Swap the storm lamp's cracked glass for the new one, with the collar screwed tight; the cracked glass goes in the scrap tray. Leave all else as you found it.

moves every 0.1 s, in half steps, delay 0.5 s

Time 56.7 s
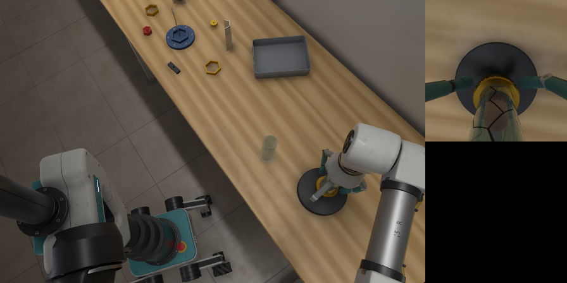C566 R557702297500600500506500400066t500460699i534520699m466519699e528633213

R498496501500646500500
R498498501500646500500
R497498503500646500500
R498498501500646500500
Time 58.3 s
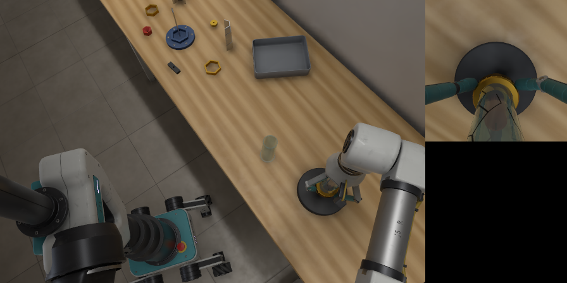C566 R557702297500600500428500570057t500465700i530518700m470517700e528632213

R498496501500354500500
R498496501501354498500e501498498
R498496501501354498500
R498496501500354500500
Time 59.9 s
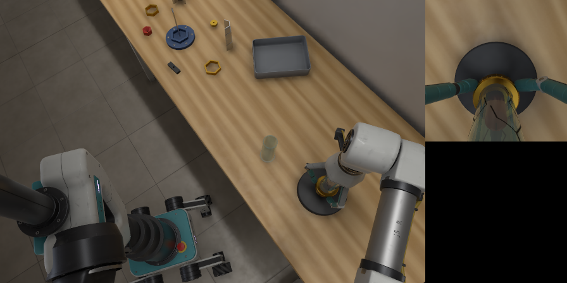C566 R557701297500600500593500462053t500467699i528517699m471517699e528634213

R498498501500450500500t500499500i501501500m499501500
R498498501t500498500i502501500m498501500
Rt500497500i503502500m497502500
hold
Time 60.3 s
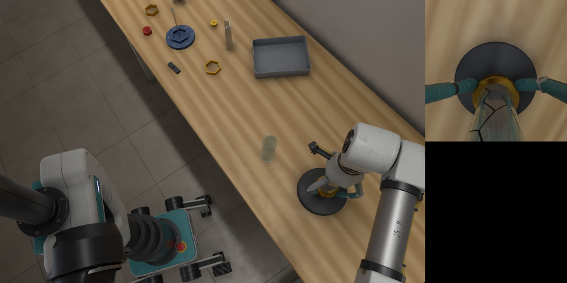C566 R557701297500600500588500547055t500466699i528517699m471517699e528633213

R498498501500508500500i503501500
R498498501500548500500m499501500
R498498501500592500500t500499500m499501500
R498496501498624499500t500499501i501500501
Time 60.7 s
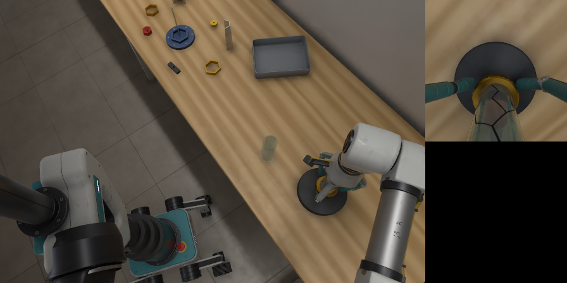C566 R557701297500600500569500573059t500463699i530519699m469518699e528634213

R498496501498634499500
R498496501500636500500e500496500
R498498501500638500500
R498498499500638500500
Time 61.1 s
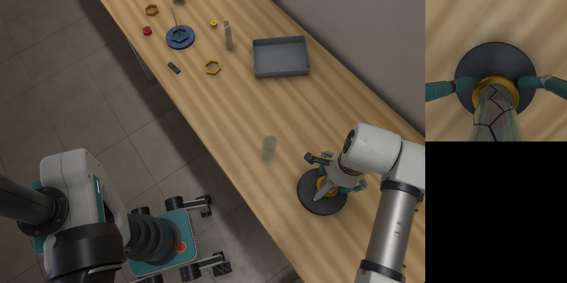C566 R557701297500600500579500561065t500462699i533520699m466519699e528634213

R496498501500638500500
R496498501500638500500
R496498501501638498500
R498498501501638498500
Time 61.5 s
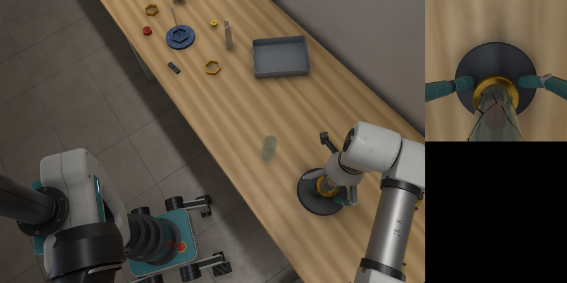C566 R557701297500600500599500486066t500460700i534520700m466520699e528633214

R498498501500638500500
R498498501500638500500e500496500
R498498501500638500500
R498498501498638499500
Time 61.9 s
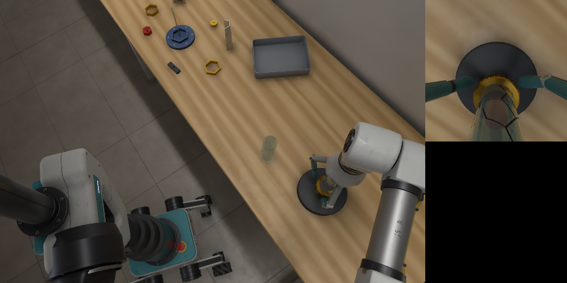C566 R557701297500600500556500417066t500460700i534520700m466520699e528633213

R498498501500638500500
R498498501500638500500
R498496501500638500500
R498496501500638500500
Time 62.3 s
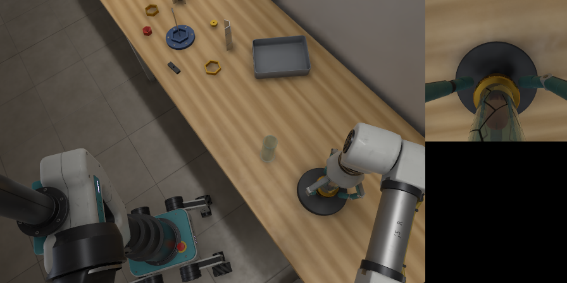C566 R557701297500600500476500403066t500460700i534520700m466520699e528633213

R498498501500638500500
R498498501498638499500e499494502
R498498501498638499500
R497496503500638500500
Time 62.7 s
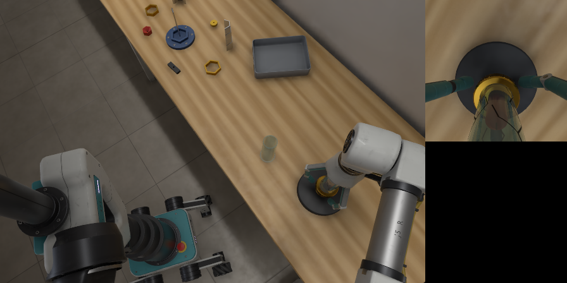C566 R557701297500600500412500452066t500460700i534520700m466520699e528632213

R498498501500624500500t500503500i497498500m502499501
R498498499500546500500t500509500i492496500m507496501
R498498499500458500500t500512500i489494500m510494500
R498496501500392500500t500503499i496498499m503498499
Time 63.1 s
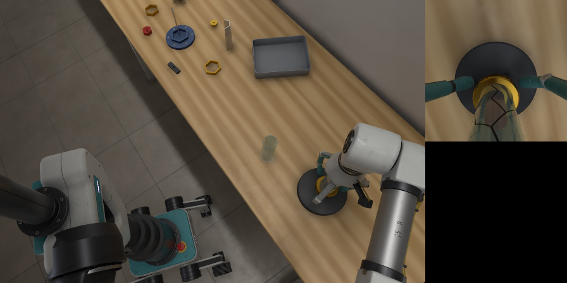C566 R557701297500600500406500533066t500460700i534520700m466520699e528632213

R497496503500368500500t500508498i490493497m511494497
R497498503500362500500t500516495i481487493m521488493
R497496503500362500500t500520495i476485492m525486492
R498496501500362500500m523486493
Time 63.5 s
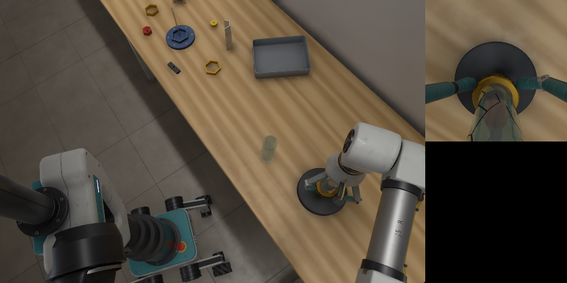C566 R557701297500600500436500577057t500466700i530518700m470518700e528632213

R498496501500362500500
R498496501500362500500e500498500
R496496501500360500500
R496496501500360500500
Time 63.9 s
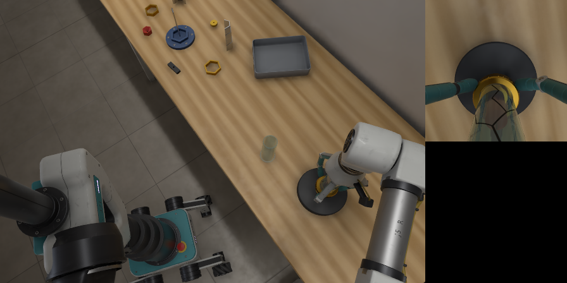C566 R557701297500600500401500511053t500467699i528517699m472517699e528632213

R496496501500362500500
R498496501500362500500
R498496501500362500500
R498496501500362500500
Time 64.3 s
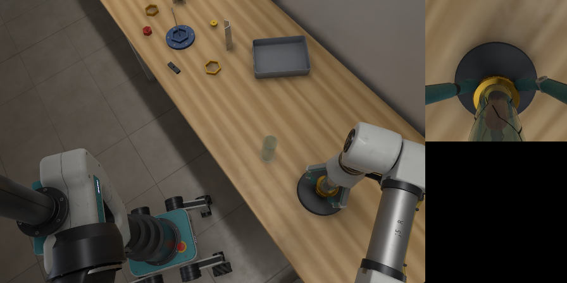C566 R557701297500600500425499434053t500468699i528517699m471517699e528633214

R498496501500362500500
R498496501500362500500
R498496501500362500500i478484493
R498494501500362500500
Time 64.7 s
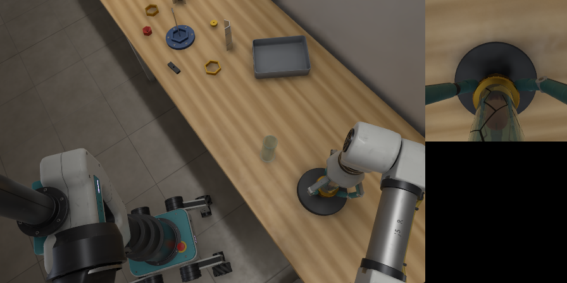C566 R557701297500600499499499400053t500467699i528517699m471517699e528633214

R498492501500362500500
R498492501499362502500e500496500
R498492501499362502500
R498494501500362500500
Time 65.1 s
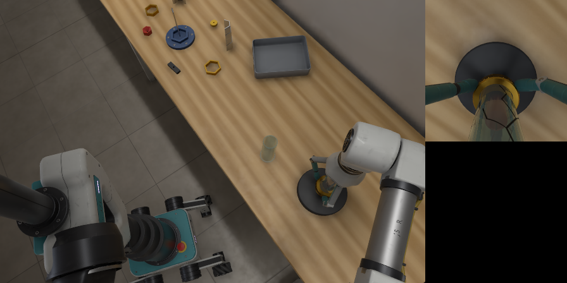C566 R557701297500600500573500432053t500467699i528517699m471517699e528633214

R498494501500368500500
R496494501500408500500
R498496501500452500500
Ri477486492m522484493
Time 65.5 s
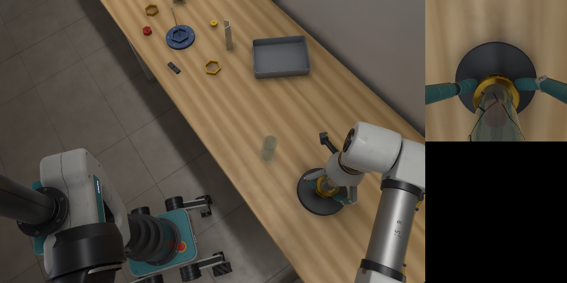C566 R557700297500600500600500508053t500467699i528516699m472517699e528633213

hold
hold
R498476501
R498452501
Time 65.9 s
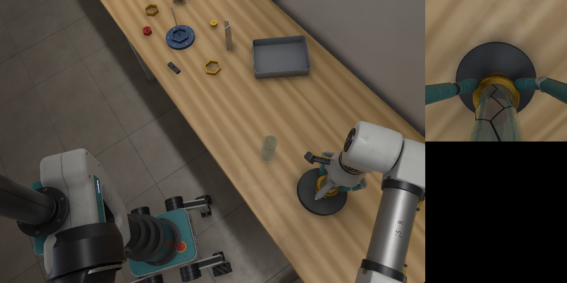C566 R557700297500600500571500570053t500467699i528516699m472517699e528633213

R498418501
R496398501
R496384501
R496382501
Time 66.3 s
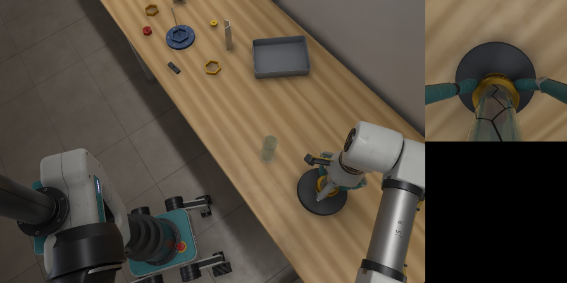C566 R557700297500600500569500572053t500467699i528517699m471517699e528633213

R498398501
R498420501
R497452503
hold
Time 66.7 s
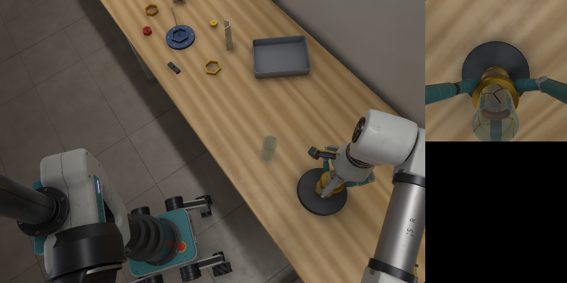C566 R557686297500600500569500572053t500467699i527517699m471517699e527628214

Ri478485493m523486493
hold
hold
R493496479
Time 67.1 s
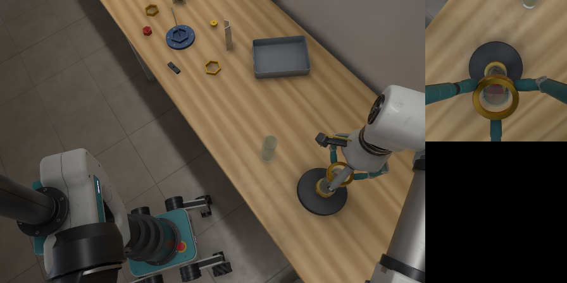C566 R557670297500600500569500572053t500467699i527517699m471517699e527619216

R490496454
R486496417500504500500e488504418
R481502391500510500500e481508397
R478518376500514500500e473520380
R478540376499518502500e467534379
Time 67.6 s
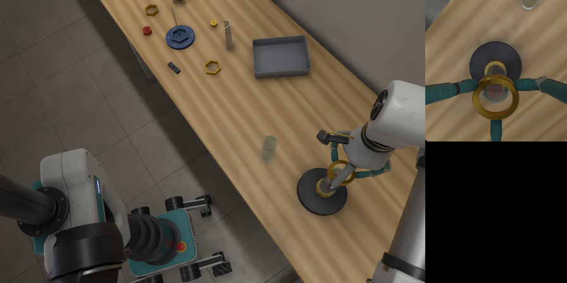C566 R557668297500600500569500572053t500467699i528516699m471517699e526618217

R481574397499518502500e469544396
R485604425498520501500
R490626460498520499500
R495634482498518499500
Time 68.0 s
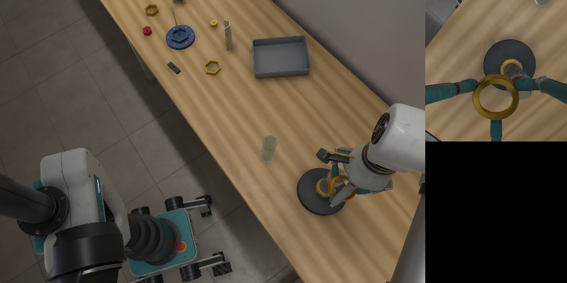C566 R556668285500600500571500571053t500467699i528516699m471517699e524618205

R495634496500516500500
R496624501500514500500
R498604501
R498578501
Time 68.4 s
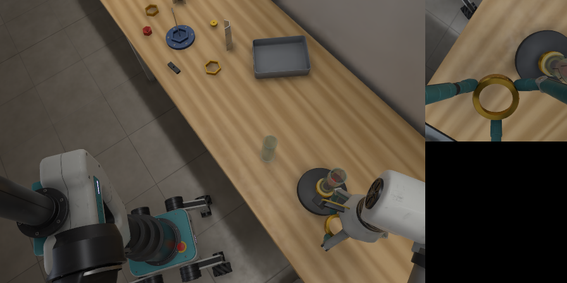C566 R553680266500600500578500563053t500467699i528516699m471517699e519625186

R498552501
R496536501
R498518501
Rt500514497i484488495m517488495
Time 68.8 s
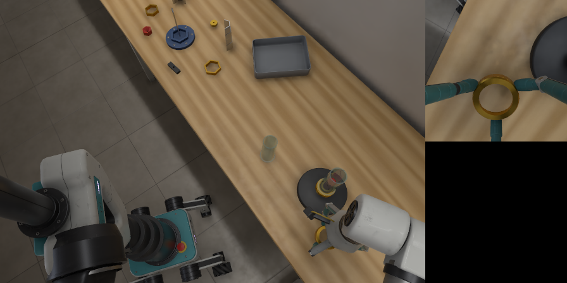C566 R552704264500600500584500554053t500467699i528516699m471517699e518636182

Rt500505499i494496499m506496499
Rt500499500i500501500m499500500
Rt500499500i501501500m499501500
Rt500499500i501501500m499501500
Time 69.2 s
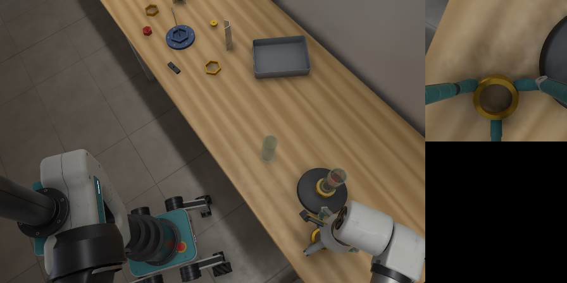C566 R552715264500600500585500553053t500467699i528516699m471517699e518641182

Rt500498500i502501500m498501500
Rt500495500i505503500m495503500
Rt500493500i506503500m494503500
R498498501t500495500
Ri503501500
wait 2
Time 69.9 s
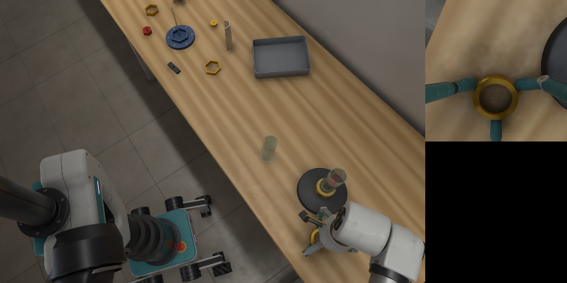C566 R552716264500600500585500553058t500464699i530518699m469518699e518641182

R497474503503508497500t500502500i497499500m503499500
R494448507506520493500t500507499i491495499m509495499e491476481
R490418514517548484500t500513498i483490497m517490497
R483406522527576476500t500499501i502501501m498501501
R480406528539596471500
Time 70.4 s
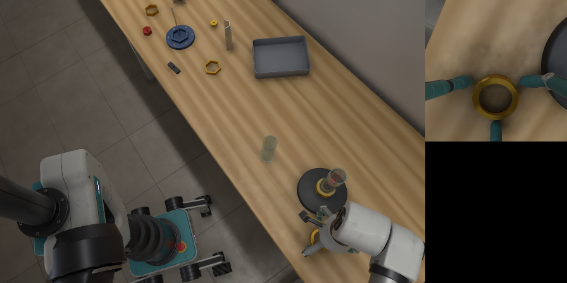C566 R552717264500600500585500553071t500458699i536521699m463521699e518641182

R479412531549604474500m490506502
R478422533558604479500
R478426535565604483500
R478430535570600488500
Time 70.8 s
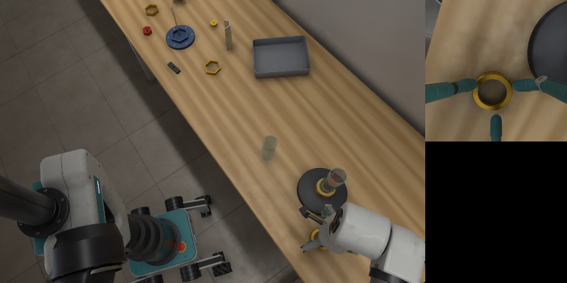C566 R552708265507600505593492537046t500468698i524514697m476514698e517638180

R479432538577596492500e469502460
R481432540584590498500e473502470
R481428545587584499500
R485422554590576504500
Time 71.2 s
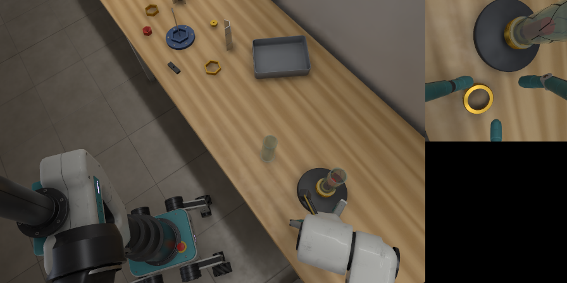C566 R550692272531592522593476472068t500460700i535520700m465520700e511635171

R491422562586564505500
R506438562561542505500
R515458552532522503500
R516478533
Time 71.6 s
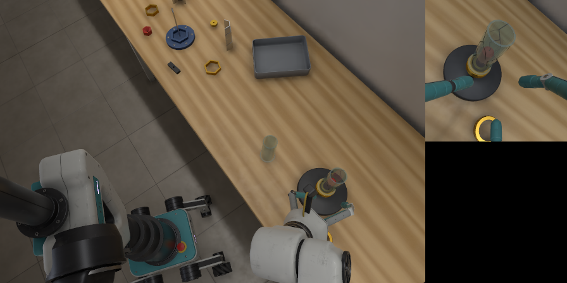C566 R549679279553576538559499420068t500460700i535520700m465520700e506634165

hold
hold
hold
hold
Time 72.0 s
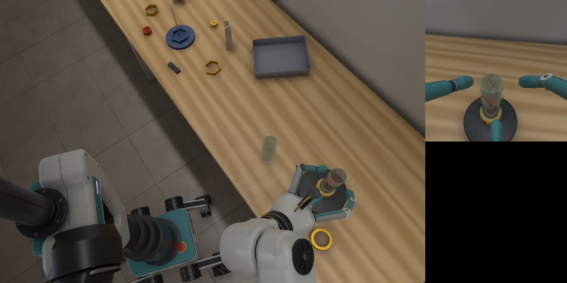C566 R549666290566558547529539412068t500460700i535520700m465520700e508636167

hold
hold
R497498503
hold
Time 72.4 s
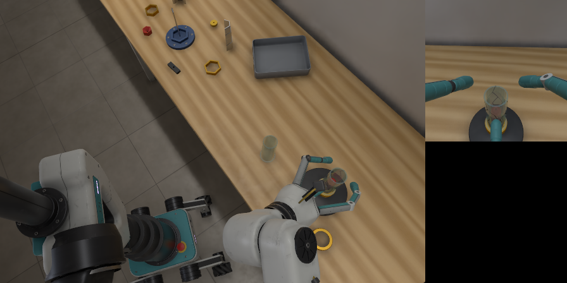C566 R551665293567557548527541413068t500460700i535520700m465520700e511636171

hold
R497498503
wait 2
R503520505
R508544508497500503500
R515570513496500505500e501526502
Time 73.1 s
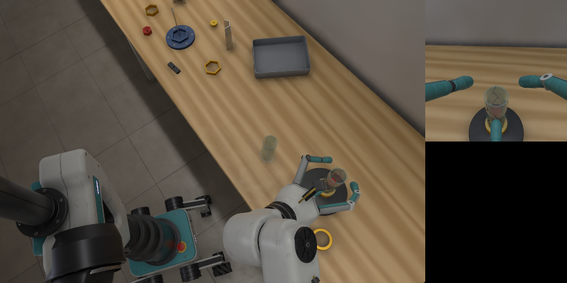C566 R551665293567557548527541413068t500460700i535520700m465520700e511636171

R517578515496500505500
R515570514497500503500
R509552511497500503500t500503500i497498500m503498500
R504528507t500509500i492496500m508495500
Rt500512500i489494500m511494500
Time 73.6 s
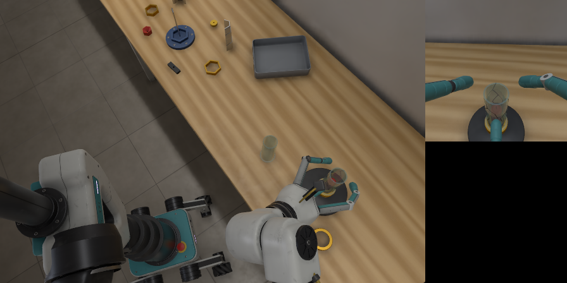C566 R552670294566558547526541413068t500460700i535520700m465520700e512637172

Rt500513500i489494500m511494500
Rt500513500i489493500m511494500
Rt500502499i496497499m504498499
Rt500505497i490494496m509494496
